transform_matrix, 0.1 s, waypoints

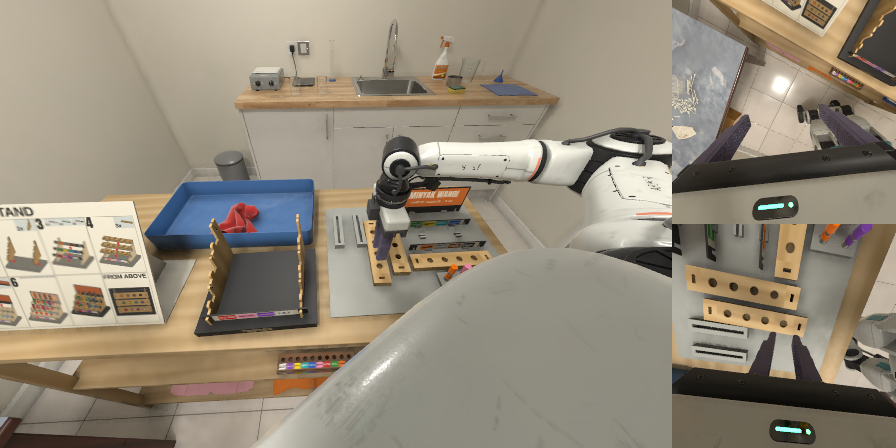R 357 -359 103, 0 0 -100, -84 54 0, 30. L 380 330 324, 0 0 -100, 0 -100 0, 128. Base. Head -37 45. Camera 135 -49 562, 56 -43 -71, -60 -80 0
right matrix: -0.541 -0.841 0.001 0.357 -0.841 0.541 0.002 -0.359 -0.002 0.000 -1.000 0.103; gripper: 0.030
left matrix: 1.000 0.001 0.000 0.380 0.001 -1.000 -0.002 0.330 0.000 0.002 -1.000 0.324; gripper: 0.128
base: 0.000 0.000 0.000
head: -0.647 0.786

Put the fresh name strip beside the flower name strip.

right matrix: -0.536 -0.844 -0.002 0.357 -0.844 0.536 0.000 -0.389 0.001 0.001 -1.000 0.100
left matrix: 1.000 0.001 0.000 0.380 0.001 -1.000 -0.001 0.330 0.000 0.001 -1.000 0.324
head: -0.639 0.787
